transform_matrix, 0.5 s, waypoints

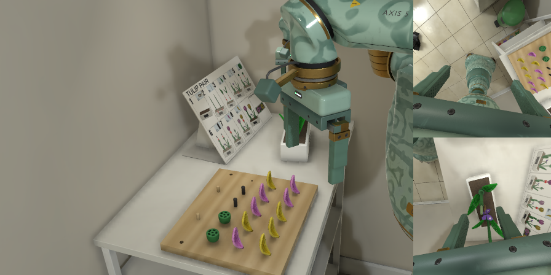R 75 -636 276, 0 0 -100, 82 -58 0, 50. L 445 64 471, 0 0 -100, 0 -100 0, 110. Base. Camera 756 550 817, -26 -85 -47, -94 34 -10
right matrix: 0.577 0.817 -0.002 0.075 0.817 -0.577 -0.004 -0.636 -0.004 0.001 -1.000 0.276; gripper: 0.050
left matrix: 1.000 0.001 -0.001 0.445 0.001 -1.000 0.001 0.064 -0.001 -0.001 -1.000 0.471; gripper: 0.110
base: 0.000 0.000 0.000

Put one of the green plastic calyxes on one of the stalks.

right matrix: 0.623 0.782 -0.006 0.196 0.782 -0.623 -0.006 -0.509 -0.008 -0.001 -1.000 0.274
left matrix: 1.000 0.001 -0.001 0.446 0.001 -1.000 0.000 0.064 -0.001 0.000 -1.000 0.471
